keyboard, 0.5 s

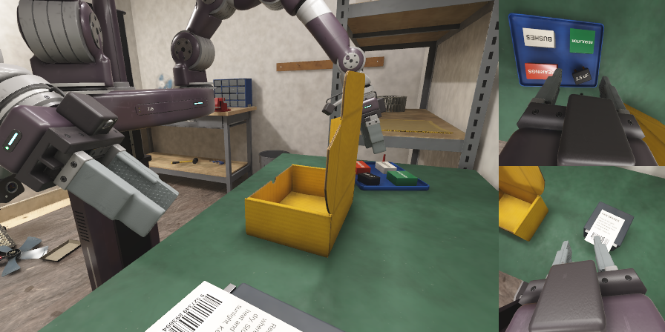R -96 110 233, 76 64 -5, 4 -12 -99, 44. L 327 160 680, 32 94 -12, -18 -6 -98, 73. Base. Camera 1126, -1 29 96, 100 2 0

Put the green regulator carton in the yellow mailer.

L> d55 f9 s5 i1 q2 j5
